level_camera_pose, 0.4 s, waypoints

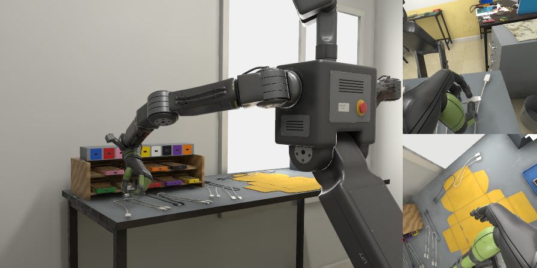R 461 33 1801, -72 42 -55, -5 77 64, 96, tips 15 -12 123, 21 106 124, 4 106 125, -13 107 122, -28 104 102. L -229 262 1241, -24 90 -37, -80 3 60, 2, tips 18 -33 107, 20 -55 109, 7 -45 62, -10 -43 56, -22 -42 51. Base. Camera 303, 0 5 100, 100 -1 0
R615508700428542445495577564096t500500500i500500500m500500500r500500500l500500500 L443565560476590463420503560002t500500500i500500500m500500500r500500500l500500500 B500500500

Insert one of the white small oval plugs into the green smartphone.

L440565563465591478455504589000t500494496i501509494m500500501l500500501
